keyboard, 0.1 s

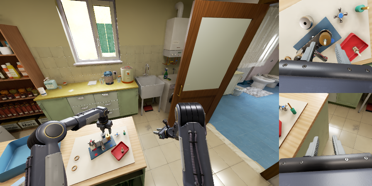R 144 682 522, -51 64 58, 75 0 66, 34. L -273 673 505, -1 100 0, 99 1 -16, 50. Base. Camera 822, 0 51 86, 100 0 0

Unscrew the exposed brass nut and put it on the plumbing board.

L> f11
